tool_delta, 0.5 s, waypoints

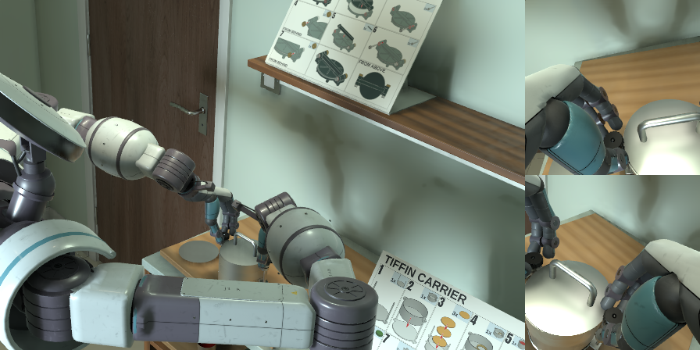R 78 1083 1609, -22 97 12, 47 0 88, 17, tips 19 41 152, 34 76 155, 9 80 154. L -34 1083 1713, 22 96 -14, -49 -1 -87, 24, tips 24 -38 153, 34 -85 154, 9 -81 154. Base. Camera 2075, 3 47 88, 100 -7 0

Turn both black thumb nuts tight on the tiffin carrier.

R501500500500500500485t504514496i498490497m500497499 L499500500502499497495t497496499i499505500m500500500 B500500500
